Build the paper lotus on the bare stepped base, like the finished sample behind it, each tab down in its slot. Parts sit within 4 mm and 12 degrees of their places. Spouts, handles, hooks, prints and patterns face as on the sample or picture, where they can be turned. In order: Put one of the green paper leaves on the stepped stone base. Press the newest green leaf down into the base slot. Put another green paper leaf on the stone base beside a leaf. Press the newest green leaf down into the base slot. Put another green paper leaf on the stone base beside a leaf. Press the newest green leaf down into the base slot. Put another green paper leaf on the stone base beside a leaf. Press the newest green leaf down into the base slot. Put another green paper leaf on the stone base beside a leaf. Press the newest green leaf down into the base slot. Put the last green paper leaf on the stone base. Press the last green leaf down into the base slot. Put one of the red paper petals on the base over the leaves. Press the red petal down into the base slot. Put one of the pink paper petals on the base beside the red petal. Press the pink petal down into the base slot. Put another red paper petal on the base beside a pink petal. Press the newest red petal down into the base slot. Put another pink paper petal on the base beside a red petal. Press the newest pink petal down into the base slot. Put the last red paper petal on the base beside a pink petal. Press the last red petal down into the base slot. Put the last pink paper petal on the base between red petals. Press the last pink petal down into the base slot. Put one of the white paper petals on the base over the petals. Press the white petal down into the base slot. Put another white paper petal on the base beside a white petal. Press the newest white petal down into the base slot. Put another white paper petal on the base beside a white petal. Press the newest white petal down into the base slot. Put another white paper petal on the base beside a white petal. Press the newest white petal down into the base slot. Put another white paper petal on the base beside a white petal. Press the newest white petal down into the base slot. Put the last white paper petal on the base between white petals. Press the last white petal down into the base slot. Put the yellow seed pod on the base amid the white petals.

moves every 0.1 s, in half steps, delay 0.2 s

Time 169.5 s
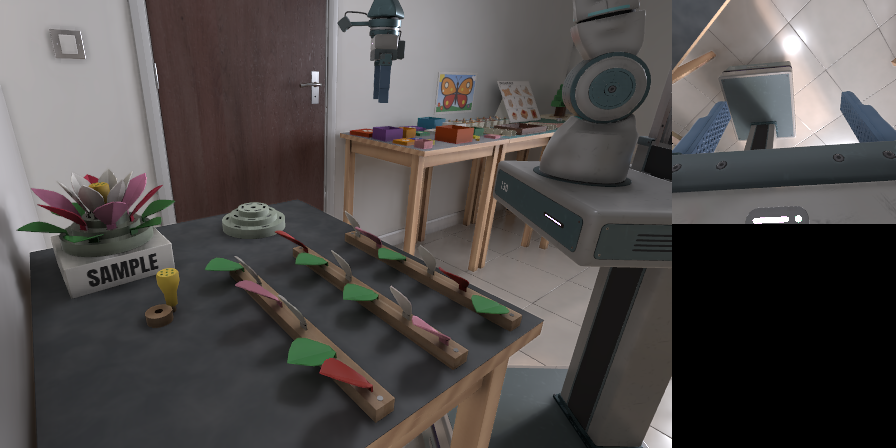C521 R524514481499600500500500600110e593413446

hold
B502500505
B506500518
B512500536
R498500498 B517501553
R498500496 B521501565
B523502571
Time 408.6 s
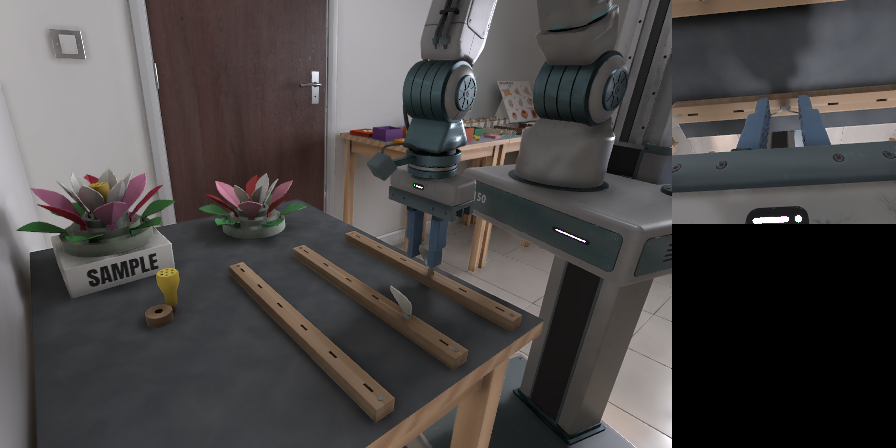C521 R533563378503600503440500580027e558424399

R488436509500506500500
R471416522499516502500
R452408538500528500500
R429416557500542500500
R413436571500550500500
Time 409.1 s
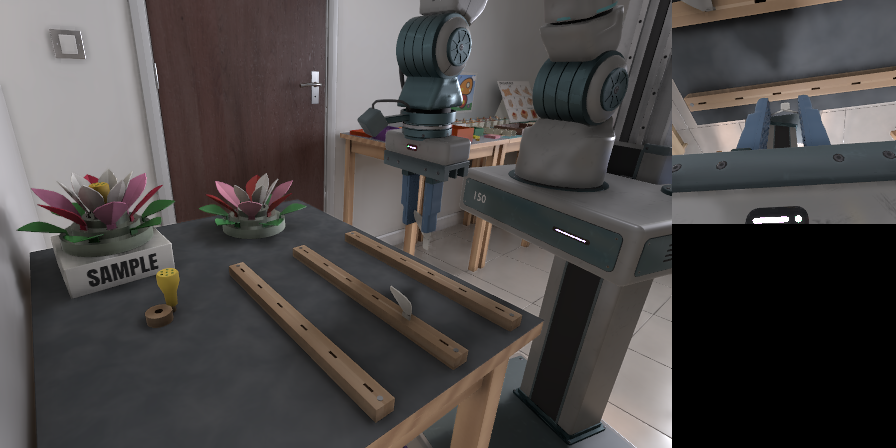C521 R529548382503600502446500584027e566418407

R402464578499554502500
R400486579499556502500
R399498581499558502500
R401500582499558502500
R401500582501558503500
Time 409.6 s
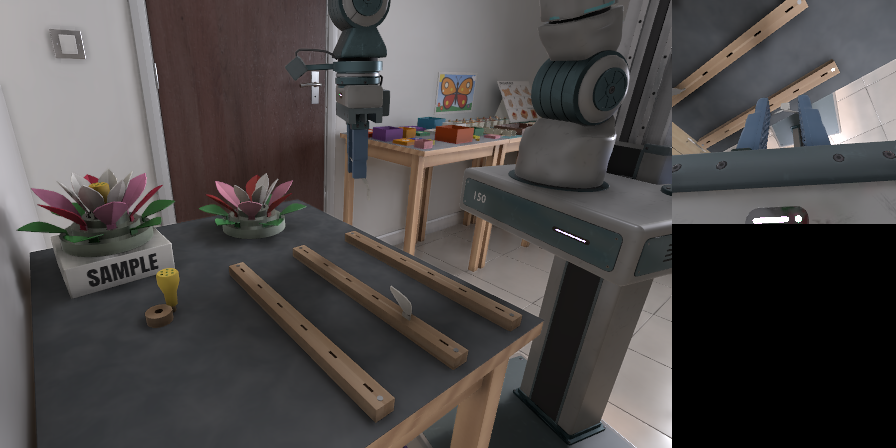C521 R506536400503600500490501599027e566416415

R401502582501556503500
R400502579501556503500
R399502581501556503500
R401504582501558503500
R404512580501556503500
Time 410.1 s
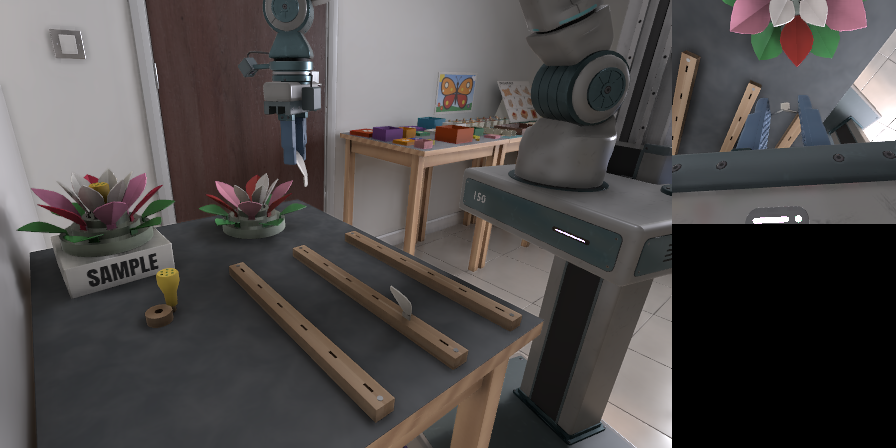C521 R479536421502600499541501591027e550424418

R410528574501552503500
R420542563501546503500
R441552547501534503500
R461554531501522503500
R482546515
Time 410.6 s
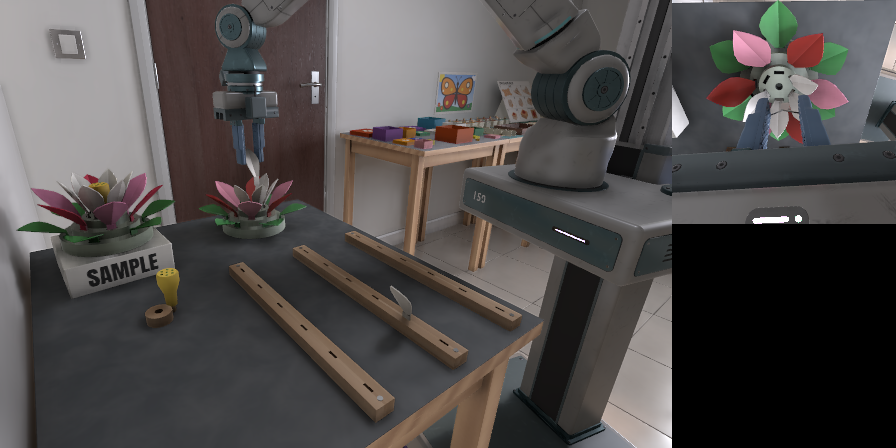C521 R456542440500600499577501563027e532440423

R494532504
R500516500500500500500
R501506498
R500502500
hold
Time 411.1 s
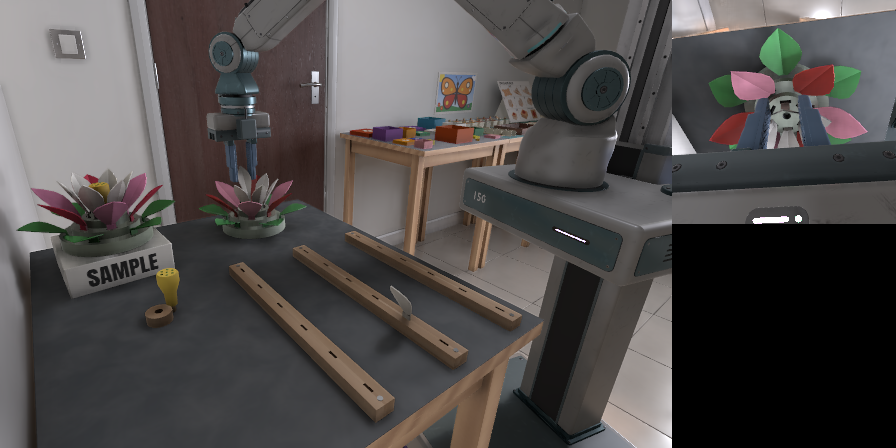C521 R453551443500600499582501558027e525448424

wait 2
R500502500499496502500
R500504500497494501500
R500508500497496501500
R500510500
R501508498
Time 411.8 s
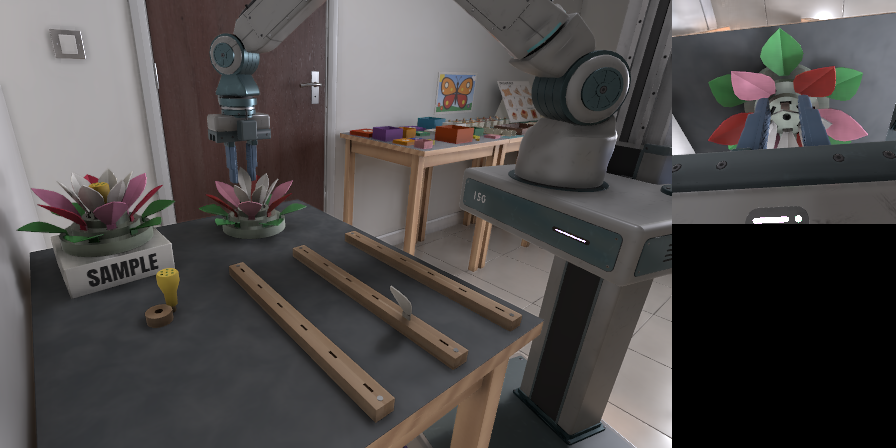C521 R453552443499600498580502560027e525448425

R501506498
hold
R500504500500500500505
hold
R502500501
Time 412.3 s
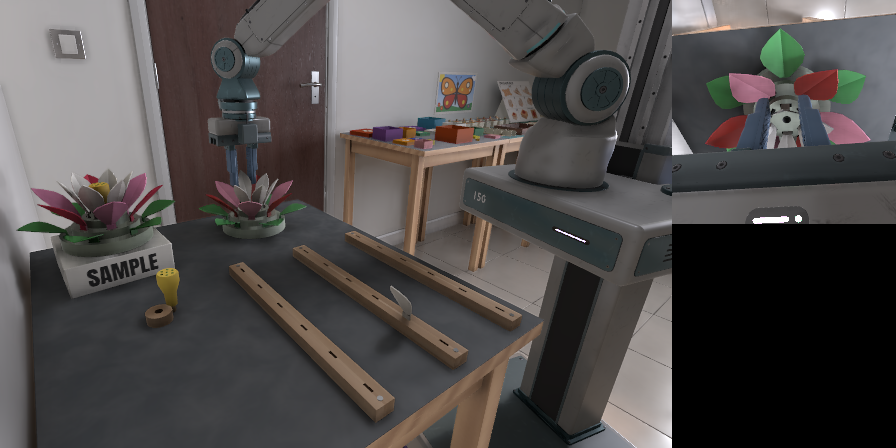C521 R452554443499600498580502560027e525449425

R500486500
R498470499
R492460497
R486458497503502499500
R478472496503504499500
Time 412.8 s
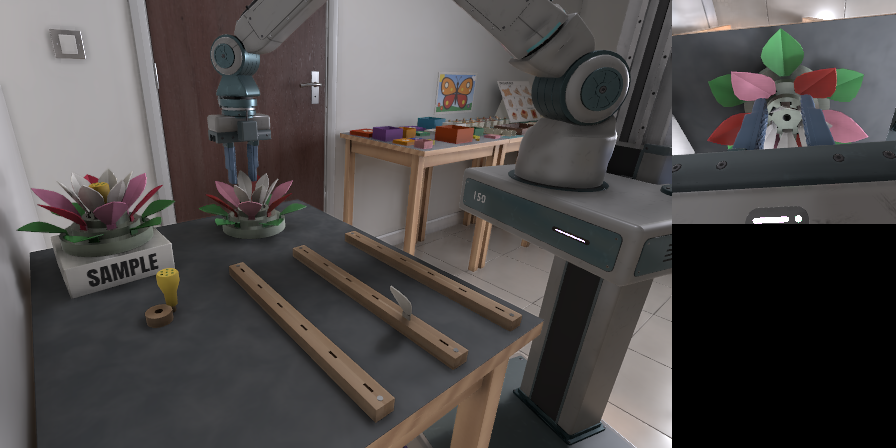C521 R452550442499600498580502560032e526447425

R473488497503504499500
R477500498
R485502499503502499500
hold
R498502499
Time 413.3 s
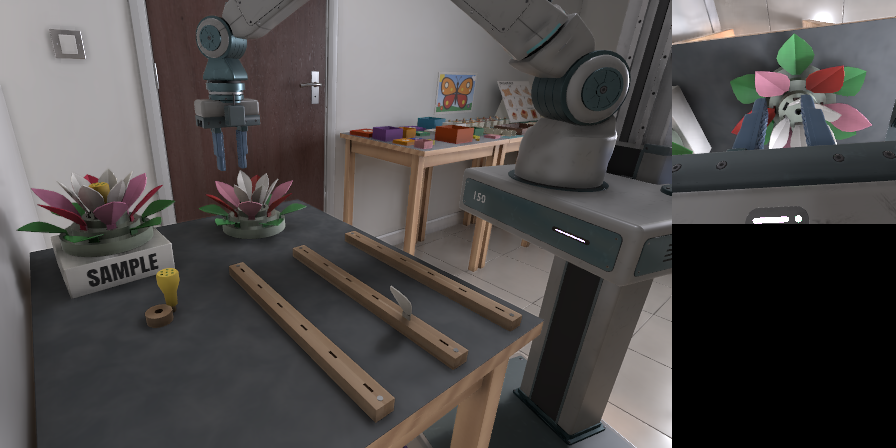C521 R447545442500600499581501558032e524449424

hold
hold
R498502499
R498504499498500499500
R498510499
R503512499
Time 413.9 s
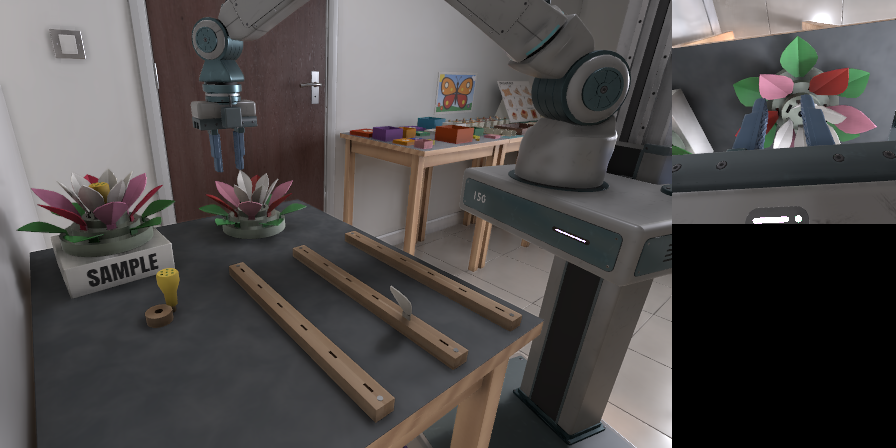C521 R446546441500600500582500558032e523451424

R503512499
R503512497
hold
hold
hold
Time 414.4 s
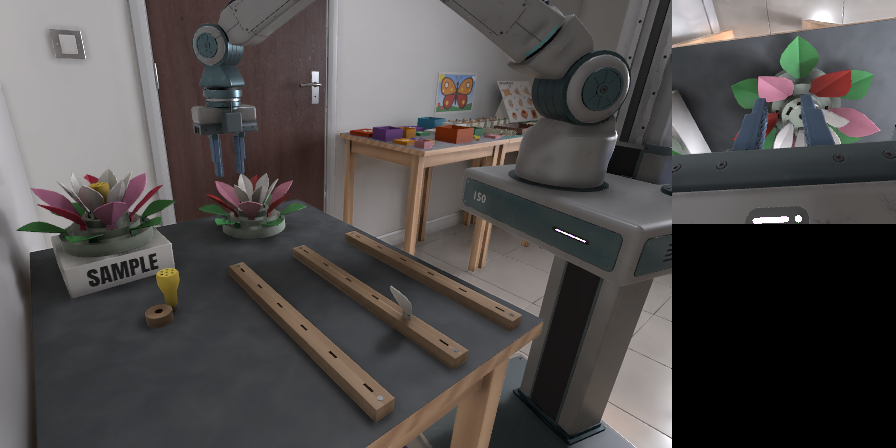C521 R446548441500600500582500558032e523451424

R500502500
R500494500
R501484498
R505472493500496500500
R512470483500492500500
R528478463500482500500
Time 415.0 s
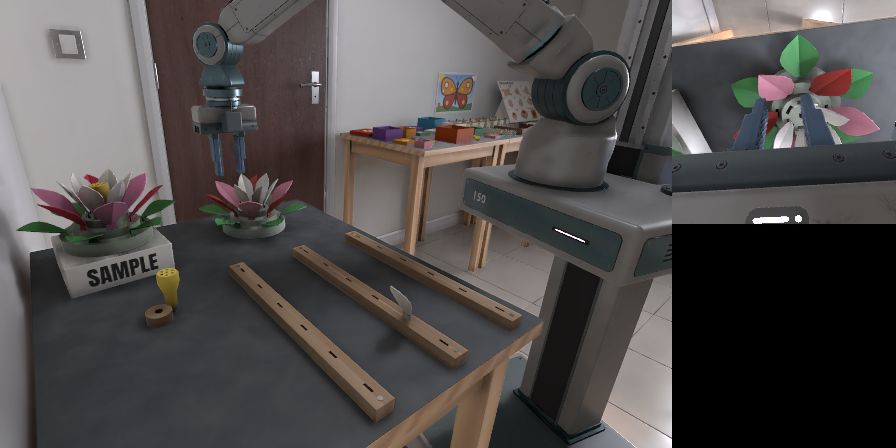C521 R447547441500600499582500558032e523451424

R544492441498472499503
R560498420498460499500
R571498408498454499500
R576498400499452497500
R578498400499450497500
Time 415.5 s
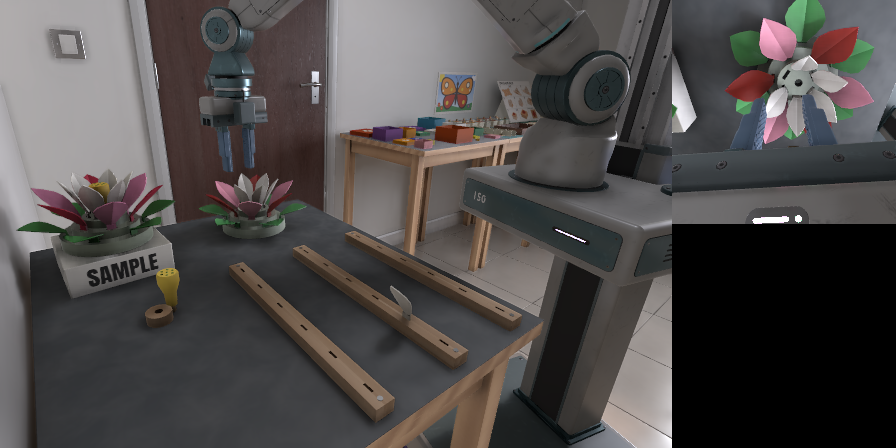C521 R455543430501600499569500573035e531442419

R576500400499450497500
R578500400499450497500
R577500398499450497500
R576500400499450497500
R576498400501452498500
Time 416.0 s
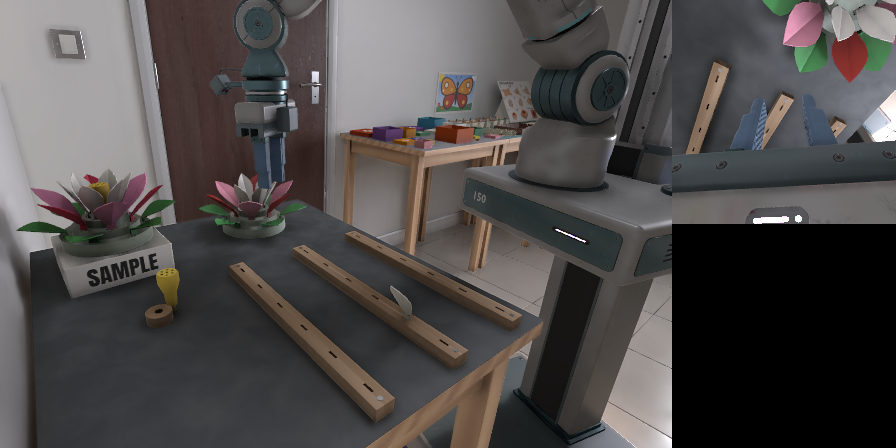C521 R476543404502600499530500595035e543431411

R576498400501452498500
R578500400501450496500
R577500402499450497500
R576502400499452497500
R575504402501452498500
